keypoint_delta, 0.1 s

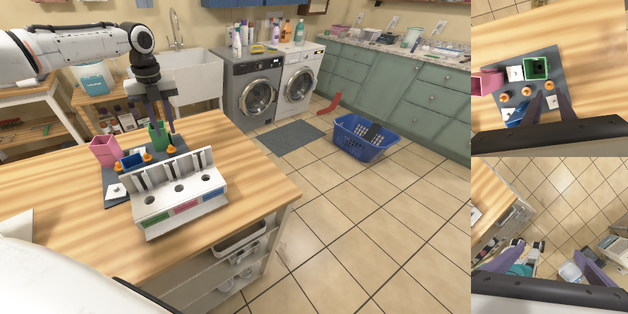R 348 145 84, 0 100 0, 92 0 -39, 128. L -232 347 500, 0 100 0, 92 0 39, 34. Head 23 43. Camera 468, 0 68 73, 100 0 0

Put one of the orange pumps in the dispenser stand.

R500500500 L500533500500500500500500500 E500500
